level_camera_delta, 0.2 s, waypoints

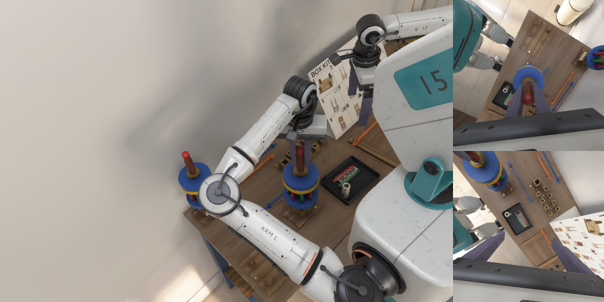R 275 758 773, 0 100 0, 2 0 100, 128. L 79 780 601, 0 100 -1, -98 0 20, 24. Base. Camera 1806, -13 75 65, 99 17 0

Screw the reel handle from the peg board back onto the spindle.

R500500500499500499500 L499501500500502501514 B499500500
